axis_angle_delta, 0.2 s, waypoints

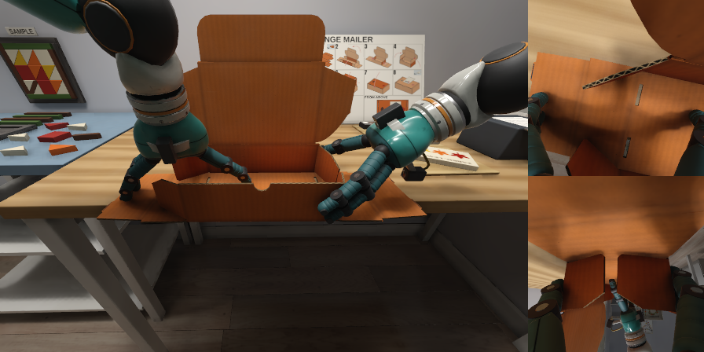R 456 -95 834, 9 79 -61, -100 8 -4, 126, tips 0 -78 145, 12 75 146, -12 80 144. L 467 129 802, 27 7 -96, 17 -98 -2, 126, tips 0 99 129, 12 -91 135, -12 -97 132. Base. Head 0 32. Camera 192 -1 1000, 85 0 -53, 0 -100 0

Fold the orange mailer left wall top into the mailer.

right position: 0.1 0.5 -0.1; rotation: 0.00 -0.20 0.98 2.5; gripper: 12.3; thumb: 0.0 0.4 0.1; index: 0.0 -0.3 0.1; middle: 0.0 -0.2 0.1
left position: 0.0 0.4 -1.4; rotation: 0.64 0.30 0.71 1.1; thumb: 0.0 -0.9 0.7; index: 0.0 0.2 0.1; middle: 0.0 0.7 0.4
base: 0.0 0.0 0.0
